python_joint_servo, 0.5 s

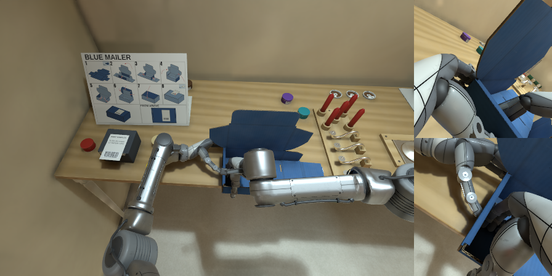R joints 80 10 -81 89 57 -74 98, 572 221 34, -30 16 -94, 95 10 -29, 74, tips 11 5 134, 24 95 136, 7 97 135, -11 97 131. L joints 37 44 -21 67 128 -72 -1, 660 237 53, -43 -87 -24, -89 45 -1, 89, tips 10 1 134, 25 -104 135, 6 -105 135, -11 -105 131. Torso joints 597. Base. Camera 253 273 743, 59 5 -81, 7 -100 -1
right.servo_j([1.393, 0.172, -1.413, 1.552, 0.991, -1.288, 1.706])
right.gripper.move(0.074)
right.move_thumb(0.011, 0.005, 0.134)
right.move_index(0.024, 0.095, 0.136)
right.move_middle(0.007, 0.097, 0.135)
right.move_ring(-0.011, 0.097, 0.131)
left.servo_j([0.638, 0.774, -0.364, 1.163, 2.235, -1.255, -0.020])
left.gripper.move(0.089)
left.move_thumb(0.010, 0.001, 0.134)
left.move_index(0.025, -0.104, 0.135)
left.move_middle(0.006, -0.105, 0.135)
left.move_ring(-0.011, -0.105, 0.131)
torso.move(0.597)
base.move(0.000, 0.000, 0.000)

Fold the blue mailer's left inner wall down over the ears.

right.servo_j([1.391, 0.169, -1.410, 1.546, 1.000, -1.283, 1.695])
right.gripper.move(0.072)
right.move_thumb(0.011, 0.008, 0.133)
right.move_index(0.028, 0.094, 0.136)
right.move_middle(0.006, 0.097, 0.135)
left.servo_j([0.617, 0.789, -0.362, 1.204, 2.232, -1.212, 0.004])
left.gripper.move(0.074)
left.move_thumb(0.011, -0.008, 0.135)
left.move_index(0.024, -0.097, 0.136)
left.move_middle(0.006, -0.104, 0.135)
